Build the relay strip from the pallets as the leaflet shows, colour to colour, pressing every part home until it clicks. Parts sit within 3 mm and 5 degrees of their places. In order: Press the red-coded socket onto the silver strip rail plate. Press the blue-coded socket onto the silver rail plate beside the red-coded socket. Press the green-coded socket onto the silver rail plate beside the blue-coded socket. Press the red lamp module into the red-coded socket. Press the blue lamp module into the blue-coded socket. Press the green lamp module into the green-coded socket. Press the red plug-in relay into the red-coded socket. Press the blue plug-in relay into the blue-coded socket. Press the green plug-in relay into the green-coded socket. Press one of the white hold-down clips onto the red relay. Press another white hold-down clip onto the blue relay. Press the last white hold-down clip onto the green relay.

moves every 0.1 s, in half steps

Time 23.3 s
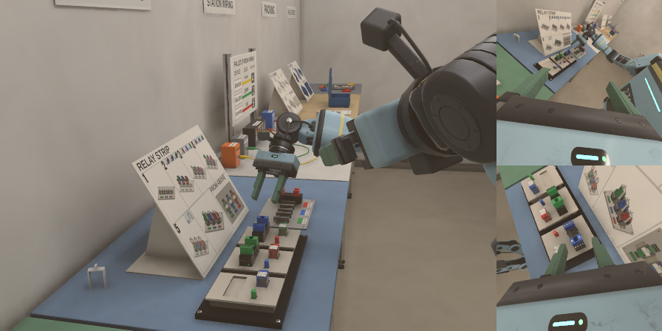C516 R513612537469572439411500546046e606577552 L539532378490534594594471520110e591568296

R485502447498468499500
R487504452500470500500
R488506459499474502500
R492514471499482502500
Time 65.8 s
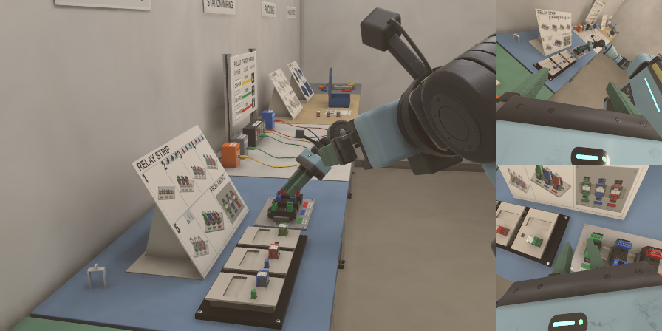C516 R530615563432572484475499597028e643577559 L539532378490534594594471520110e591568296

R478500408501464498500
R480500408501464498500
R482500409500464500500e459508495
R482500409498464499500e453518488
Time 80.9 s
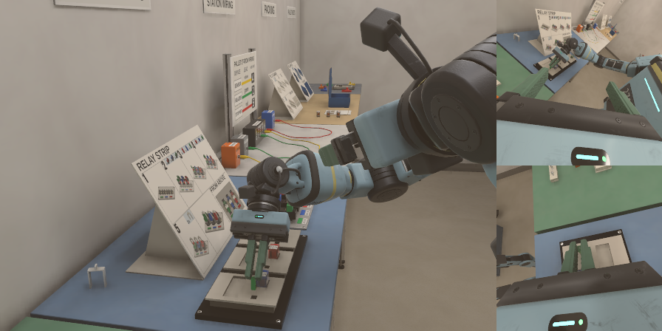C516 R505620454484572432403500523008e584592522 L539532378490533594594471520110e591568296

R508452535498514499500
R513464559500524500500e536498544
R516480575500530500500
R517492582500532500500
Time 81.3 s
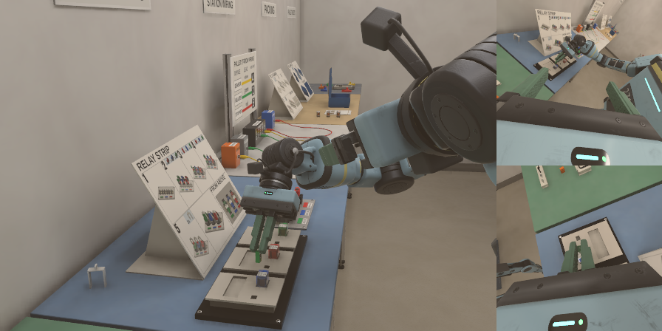C516 R508611468471572437409500542008e591590532 L539532378490533594594471520110e591568296

R518500585498534499500
R518500585498536499500
R517500586500536500500
R517500586500534500500
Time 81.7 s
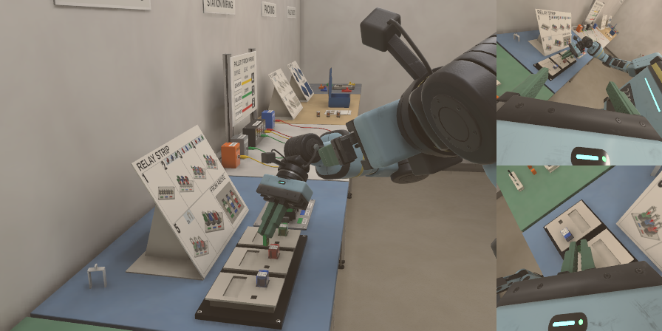C516 R512611488455571447424500565008e605588544 L539532378490533594594471520110e591568296

R517502586500534500500
R517502586500534500500
R519500589501534498500e558478534
R519500587501536498500
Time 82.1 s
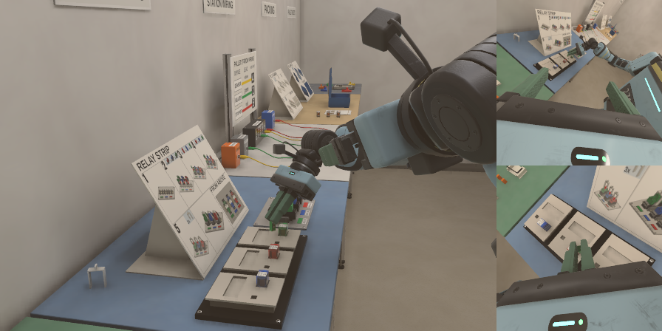C516 R516612505444572458441500581008e619583553 L539532378490533594594471520110e591568296

R519500587500536500500
R519500587500534500500
R519500587500534500500
R519502589500536500500
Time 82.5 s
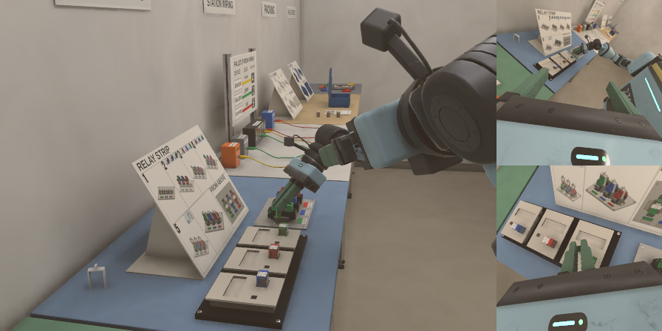C516 R521612525435572475465501594008e630577559 L539532378490533594594471520110e591568296

R520502590500536500500
R520500590500534500500
R520500590501534498500
R520502590501536498500
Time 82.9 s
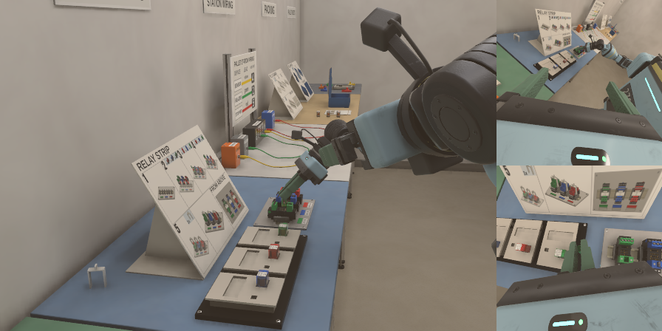C516 R526612547431572496494501600008e639575560 L539532378490533594594471520110e591568296

R521502588500536500500
R523504584500534500500
R521510577502530501500
R517518567503526499500
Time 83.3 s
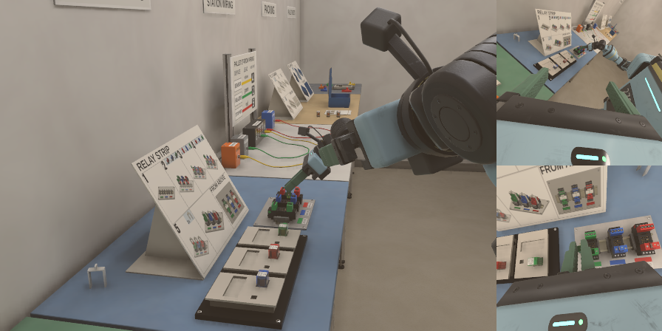C516 R531613565432572513519500598008e645579558 L539532378490533594594471520110e591568296

R508528540501516498500
R501528513500506500500
R500518500
hold
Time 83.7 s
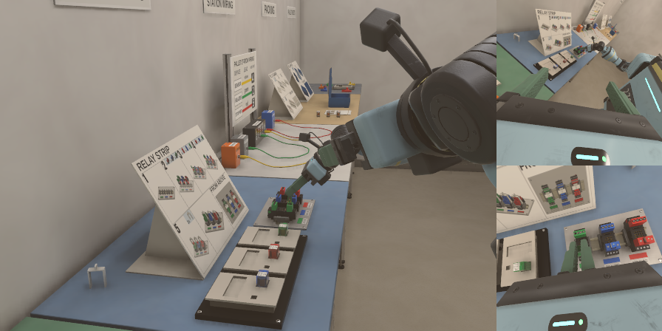C516 R532618568433572516524500597008e646581557 L539532378490534594594471520110e591568296

R500500500
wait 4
R500502500503500499500
R499504502503500497500
R499508502
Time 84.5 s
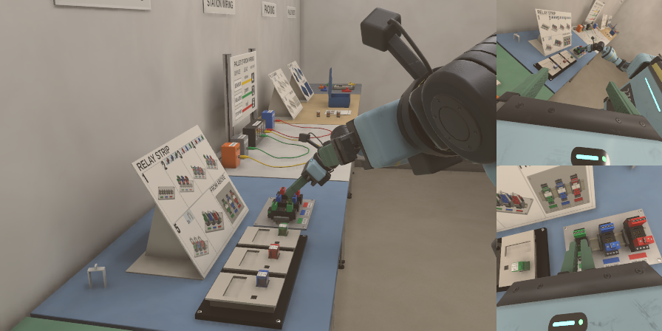C516 R532618569433572517524499597008e645581557 L539532378490534594594471520110e591568296

R500512500
R500512500
R500508500
R500506500
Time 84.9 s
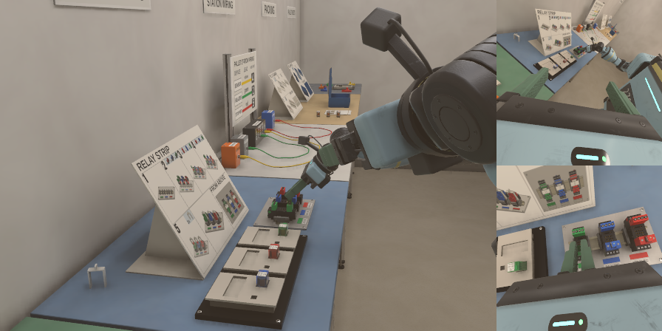C516 R532620569433573517524498597008e645582557 L539532378490534594594471520110e591568296

hold
hold
hold
R500512500
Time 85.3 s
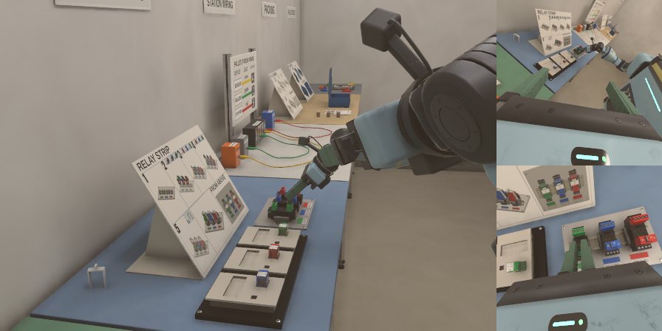C516 R532621569433573517524498597008e645582557 L539532378490533594594471520110e591568296

R500520500
R499522502
R497522501
R497518501
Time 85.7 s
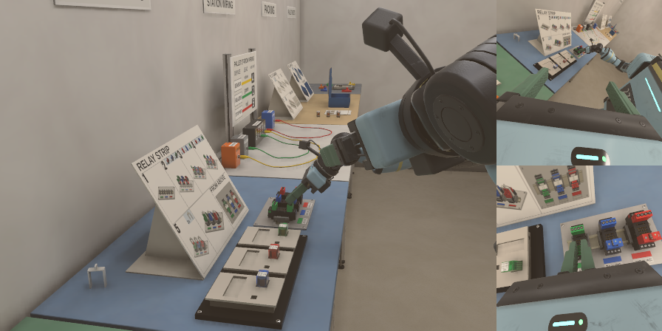C516 R532624569433572518523498597008e645583556 L540532378490533594594471520110e591568296

hold
R497510501
R497506501
hold
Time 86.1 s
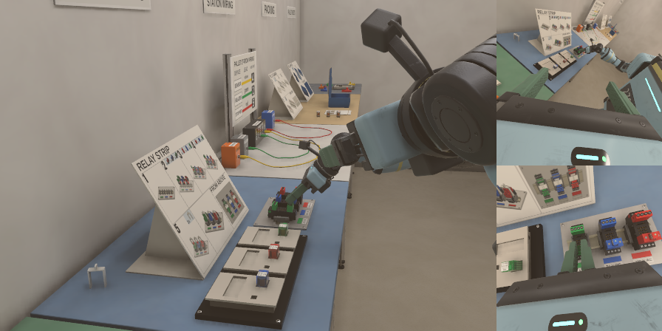C516 R532624569433572517523498597008e645583556 L539532378490533594594471520110e591568296

hold
R497506501498500499515
R497506501498500499512
hold
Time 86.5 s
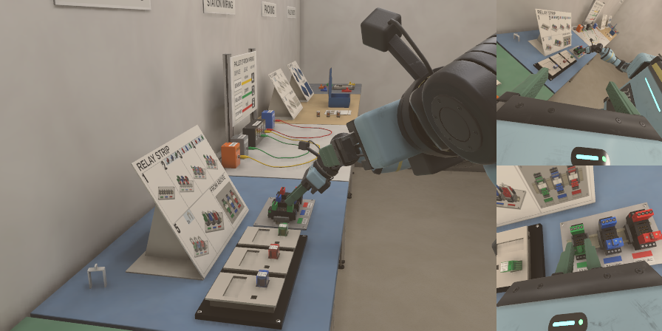C516 R532624569434573517523499597020e645583556 L539532378490533594594471520110e591568296

hold
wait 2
R498486499
R499470497
R496460488500492500500
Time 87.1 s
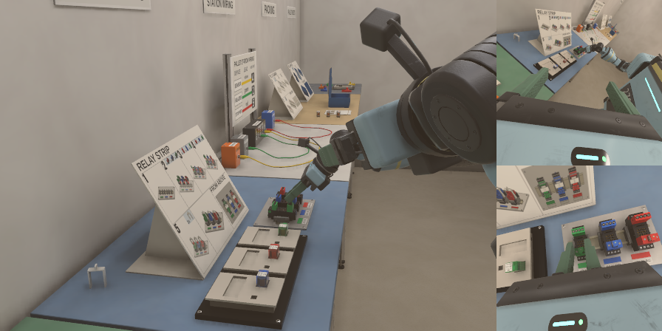C516 R532621568434573517523499597020e645582556 L539532378490534594594471520110e591568296

R493462474500484500500
R489474461502476501500
R489488453501470498518
R486496447501468498500
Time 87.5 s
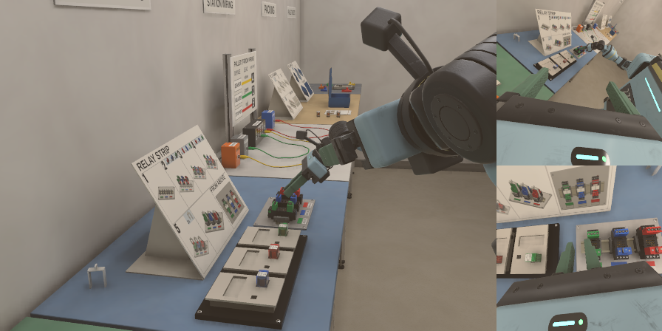C516 R530615561432573505506499600025e644577559 L539532378490534594594471520110e591568296

R485498445500466500500
R487500441500464500500
R487500441500464500500
R486500443500464500500
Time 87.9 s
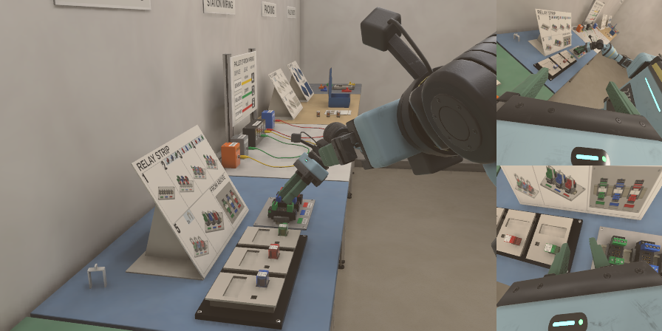C516 R526615548433573487480498598038e640573561 L539532378490534594594471520110e591568296

R488500444500464500500
R488500444498464499500
R488500444498464499500
R488500444500462500500
